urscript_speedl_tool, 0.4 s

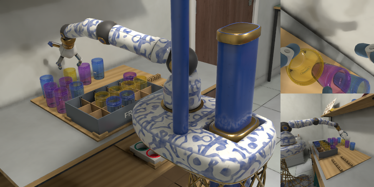R -416 641 1774, -22 79 58, 67 -31 68, 92, tips 0 -54 147, 47 27 147, -47 27 147. Base. Camera 803, -2 43 90, 100 5 0

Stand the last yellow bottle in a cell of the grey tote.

speedl(in_tool([-0.004, -0.004, 0.006, 0.00, 0.00, 0.00]), a=5)
rq_move(89)
set_thumb([0.000, 0.000, 0.000])
set_index([0.000, 0.000, 0.000])
set_middle([0.000, 0.000, 0.000])
set_base([0.000, 0.000, 0.000])
